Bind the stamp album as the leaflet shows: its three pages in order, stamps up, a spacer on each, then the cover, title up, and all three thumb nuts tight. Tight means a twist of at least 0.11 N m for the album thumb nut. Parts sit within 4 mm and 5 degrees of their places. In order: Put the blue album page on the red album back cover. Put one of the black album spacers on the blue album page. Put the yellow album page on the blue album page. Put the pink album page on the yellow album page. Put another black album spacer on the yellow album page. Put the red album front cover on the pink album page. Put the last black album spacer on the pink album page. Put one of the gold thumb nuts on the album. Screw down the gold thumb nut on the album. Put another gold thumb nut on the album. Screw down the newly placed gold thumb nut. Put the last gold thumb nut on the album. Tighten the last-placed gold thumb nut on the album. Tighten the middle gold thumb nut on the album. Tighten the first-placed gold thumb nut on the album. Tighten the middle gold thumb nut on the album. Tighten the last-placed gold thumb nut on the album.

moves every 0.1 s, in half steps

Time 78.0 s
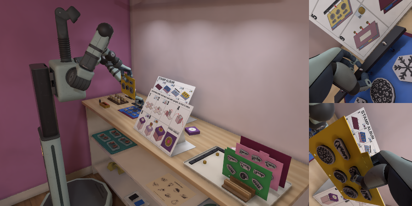C520 R453592624518597482579497561003t513529604i517544606m504545605r489544603e432509562 L469665683504600504421505440008t515476591i515448592m505462553r491464547e405563676

L498528499
L498524499
L496514499
L498504499
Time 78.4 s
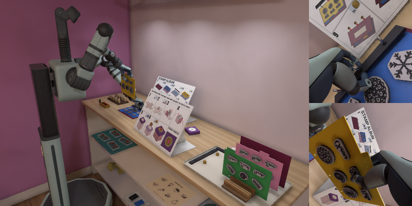C520 R453592624518597482579497561003t513529604i517544606m504545605r489544603e432509562 L469668683504600504421505439008t514475590i515447592m505462553r491464547e405566675

Lt501496498i501506497
Lt501495498i501507496
Li501506497
Lt500499500i500502500
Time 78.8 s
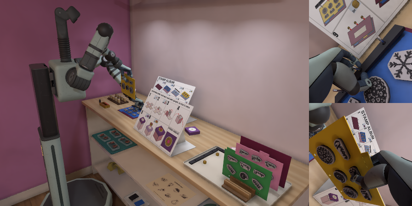C520 R453592624518597482579497561003t513529604i517544606m504545605r489544603e433509562 L469669683504600504421505440007t515475590i515448592m505462553r491464547e405567675

Lt500501500i500500501
Li500499500
Lt500502500
Li500499499
